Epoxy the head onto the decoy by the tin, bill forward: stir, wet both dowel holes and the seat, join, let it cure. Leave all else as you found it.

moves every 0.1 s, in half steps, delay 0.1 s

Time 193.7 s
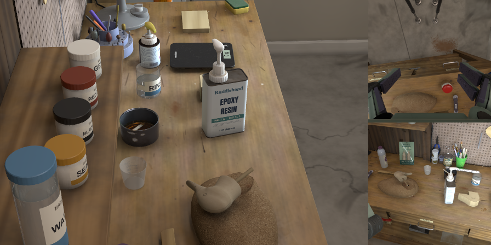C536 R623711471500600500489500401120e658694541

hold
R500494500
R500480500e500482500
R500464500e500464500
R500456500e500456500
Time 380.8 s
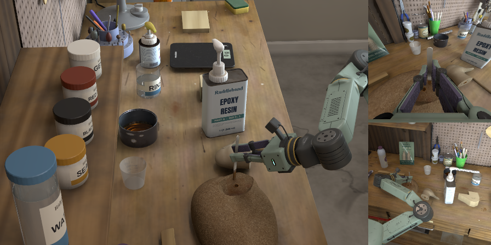C536 R531731538425546549554499584009e613707591

R486502486
R492502476e484492484
R496502468
R500502464
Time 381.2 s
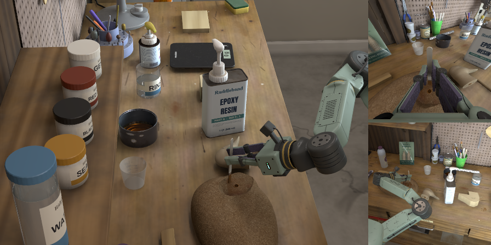C536 R528731534425546548554500584009e610706589

R504502462
R506502472
R510502482
R518502490
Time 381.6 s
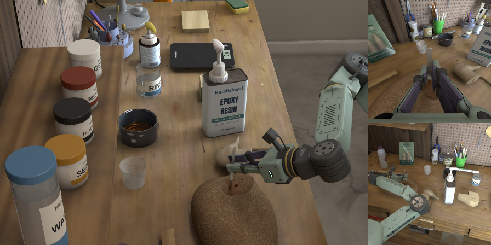C536 R529731528425545549554500584009e606705584

R526502494
R528502500
R528502504
R520500510
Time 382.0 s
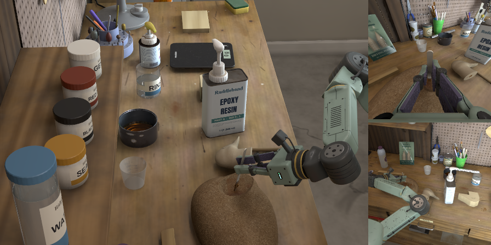C536 R534731527425545548554500584009e606705584

R514500514
R508500522
R504500530
R498500536
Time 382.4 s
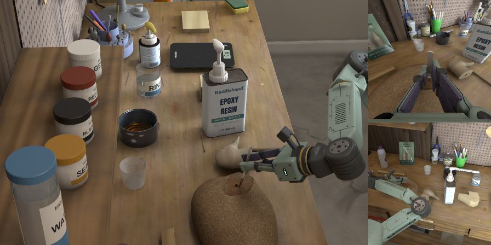C536 R537731531425545548554500584009e609705587

R494500536
R492500526
R490502514
R482502506
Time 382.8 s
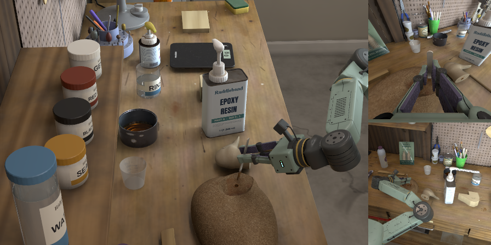C536 R536731537425545548554500584009e614706592

R476500500
R472502496
R474502494
R480502490
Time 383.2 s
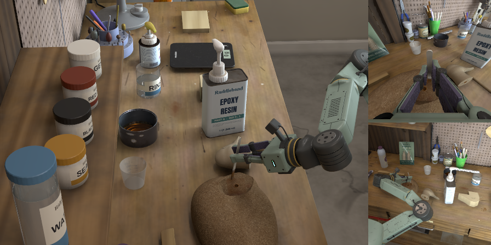C536 R531731537426546549555499584009e613706591

R488502486
R494502472
R498502462
R502502464
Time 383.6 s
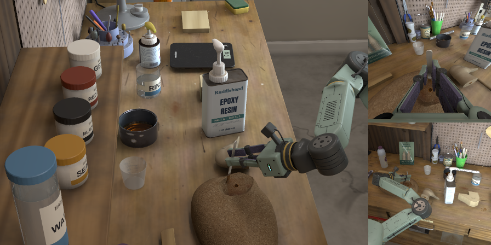C536 R529731533425545549554499584009e609706588

R506500474
R508500482
R512500490
R522500496
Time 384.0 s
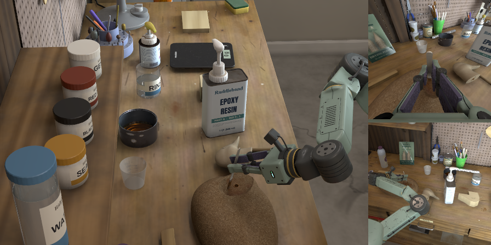C536 R530731528425545548554500584009e605705584

R530500500
R526500504
R518500510
R510500514
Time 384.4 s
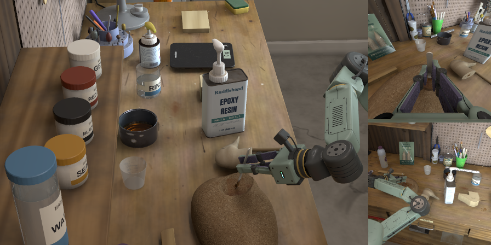C536 R536732528425545548554500584009e607705585

R504500520
R500500530
R498500538
R496500532
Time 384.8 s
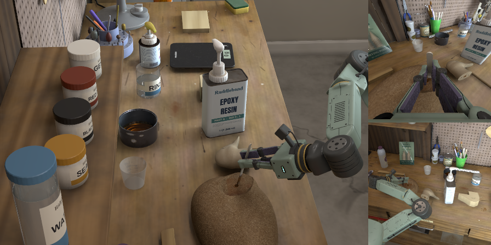C536 R536731533425545548554500584009e610706589

R492500520
hold
hold
hold
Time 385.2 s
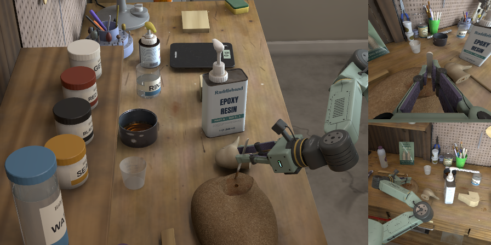C536 R535731537425545548554500584009e614707592

R490500498
R478500496
R474500494
R478500492
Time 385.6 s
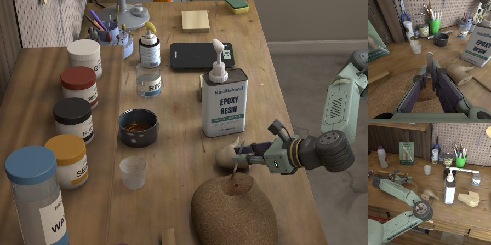C536 R532731537425545548554500584009e613707591

R486500488
R492500482
R498500474
R502500468
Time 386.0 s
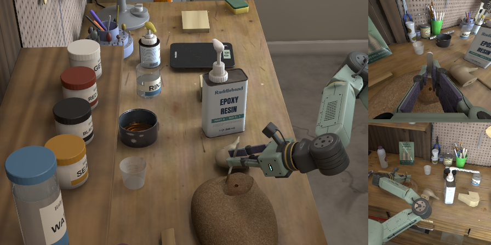C536 R529731533425545548554500584009e609707588

R506500472
R512500484
R522500496
R528500500
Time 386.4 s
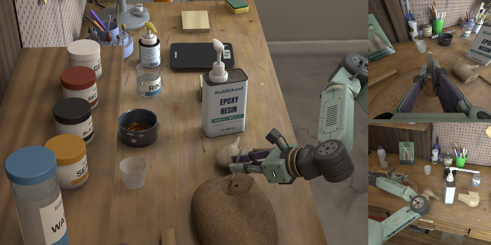C536 R531731529425545548554500584009e606706585

R522500506
R514500512
R506500522
R502500532
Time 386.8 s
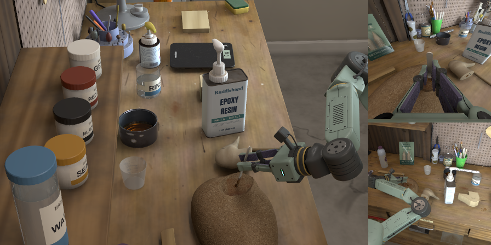C536 R536731530425545548554500584009e608706587

R498500530
R494502522
R486502508
R480500498
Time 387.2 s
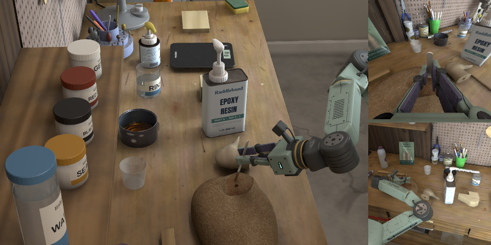C536 R535732536425545548554500584009e613707591

R476500494
R478500492
R488500482
R496500472
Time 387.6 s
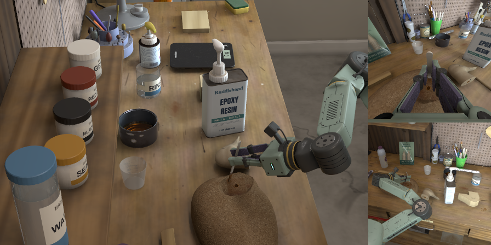C536 R530731534425545548554500584009e610707589

R502500476
R508500484
R518500492
R526500498
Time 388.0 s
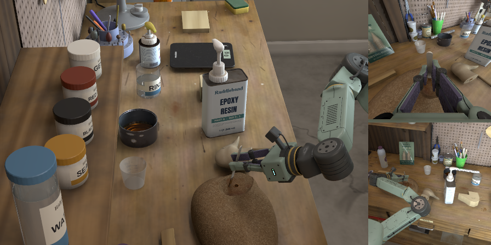C536 R531731530425545548554500584009e607706586

R522500506
R512500514
R502500522
R496500526
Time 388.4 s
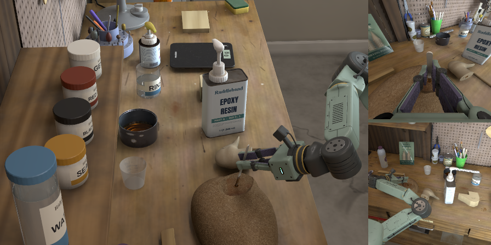C536 R535731532425545548554500584009e609706588

R490500522
R484498512
R486486504
R494474498
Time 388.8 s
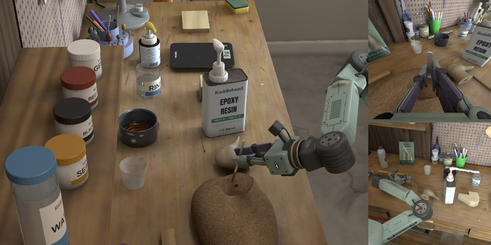C536 R533731536425545548554500584009e612707590

R500466496
R500468494
R500480494
hold
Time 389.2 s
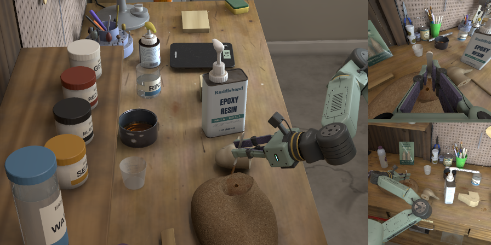C536 R532725535425545548554500584009e612705589

R500498500
hold
hold
R508510502496500494500
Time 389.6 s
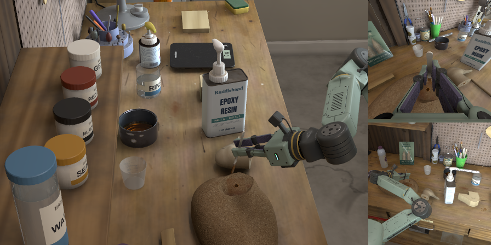C536 R532724535425545548554500584009e612704589

R514518506490500486500
R516522508488500480500
R516522508488500482500e508514512
R510518504492500490500e512498508
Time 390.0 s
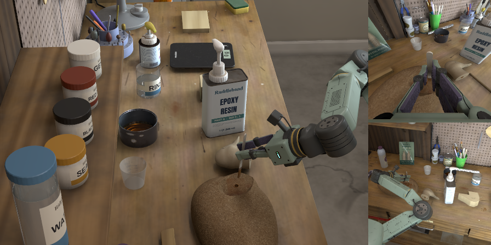C536 R535728536430556545554500584009e612707590

R504514502e512486502
R500508500500500498500e510480498
R500506500e508482498
Re506488498
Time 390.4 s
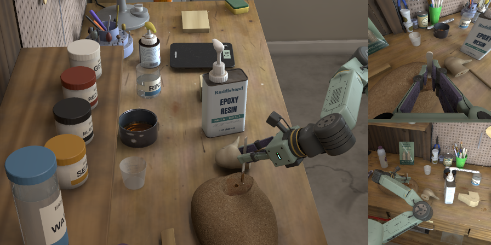C536 R536730536432559544554500584009e615705591

hold
hold
hold
hold
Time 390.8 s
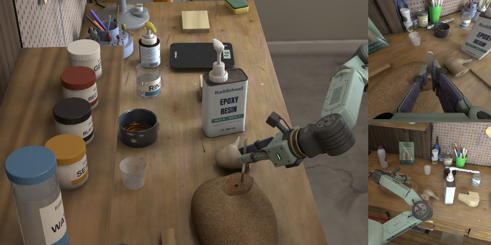C536 R536731536432559543554500584009e615703591

hold
hold
hold
R500502500
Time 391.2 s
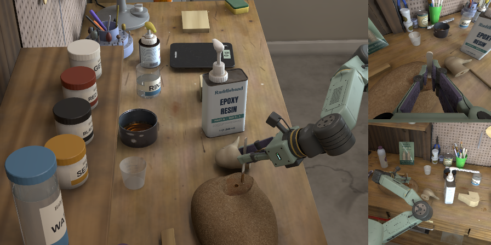C536 R536731536432559543554500584009e615703591

hold
hold
hold
hold
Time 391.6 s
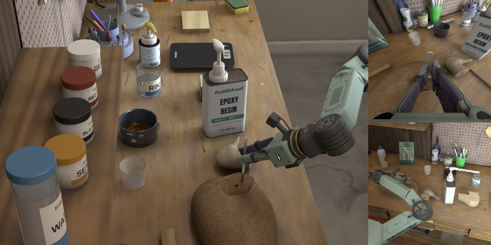C536 R536731536432559543554500584009e615703591

R500502500
hold
hold
hold
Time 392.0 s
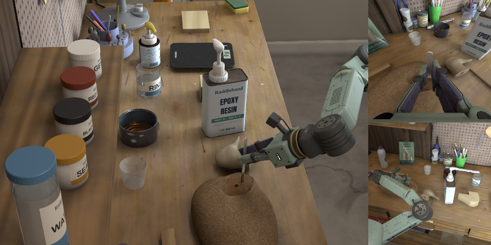C536 R536731536432559543554500584009e615703591

hold
hold
hold
hold
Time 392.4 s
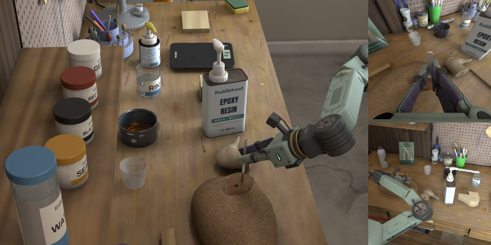C536 R536731536432559543554500584009e615703591

hold
R496500508
R490500514
R482500512
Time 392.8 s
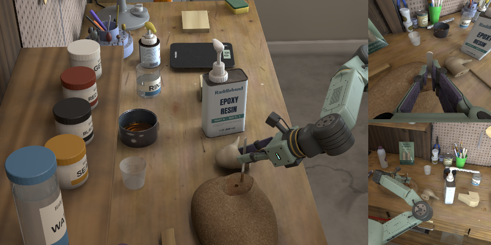C536 R536731537432559543554500584009e616703591

R478500504
R480500498
R484500494
R488500490
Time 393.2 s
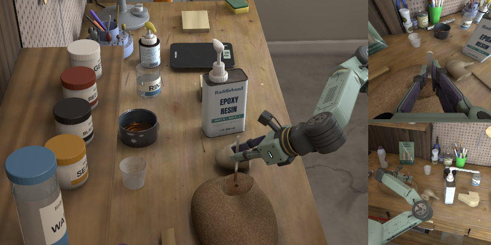C536 R532731538432559543554500584009e615704591

R492500484
R498500470
R502500460
R504500462
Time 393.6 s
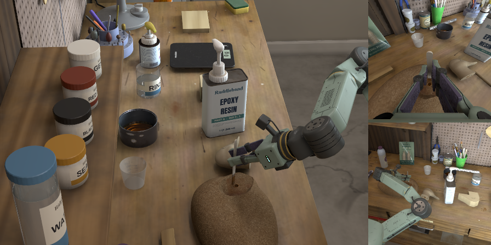C536 R530731533432559543554500584009e612703588

R504500476
R508500486
R512500492
R520500496
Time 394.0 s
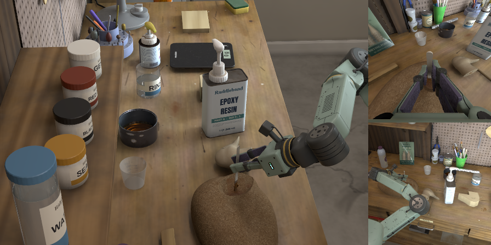C536 R532731528432559544554500584009e608702585

R524500502
R520500506
R512500512
R506500518
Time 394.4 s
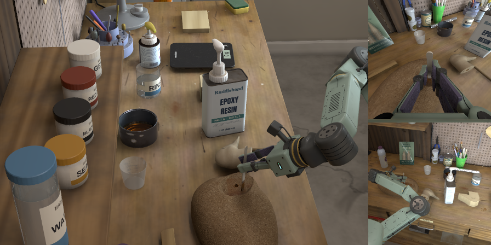C536 R536731529432559543554500584009e610702586

R502500524
R498500532
R494500534
R492500526
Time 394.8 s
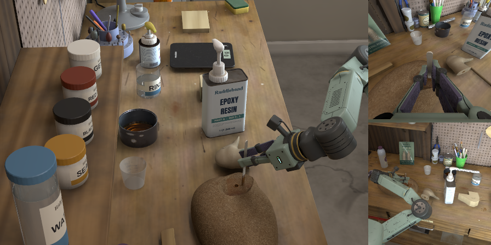C536 R536731534432559543554500584009e613703590

R490500516
R482500508
R476500502
R478500496
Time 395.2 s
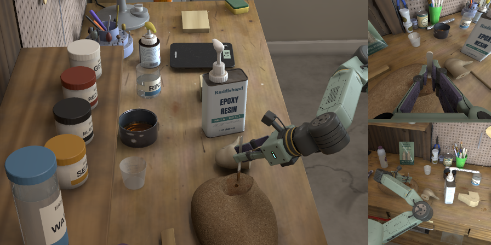C536 R533731538432559543554500584009e615704591

R486500492
R492500486
R496500480
R500500470
